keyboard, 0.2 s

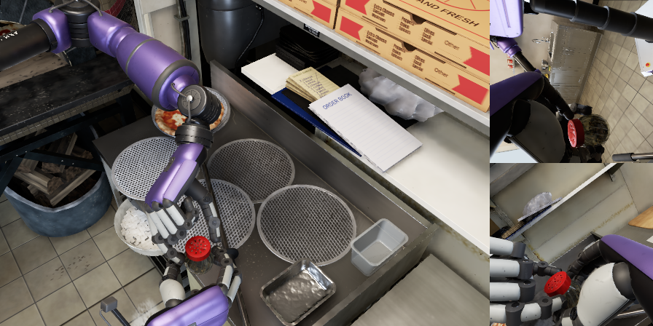R -108 916 553, -7 34 94, 100 0 8, 65, tips 28 33 218, 41 123 219, 11 125 219, -18 76 98, -39 73 89. L -118 871 565, 40 74 -54, 80 0 60, 48, tips 25 -30 218, 26 -131 220, 11 -77 118, -17 -74 104, -38 -71 94. Camera 2106, 0 72 69, 100 0 0

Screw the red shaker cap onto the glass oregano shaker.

R> x15 L> d2 r1 s1 i6 j5 x1 thumb 0 -1 0 middle 0 1 7 ring 0 0 4 little 0 1 3
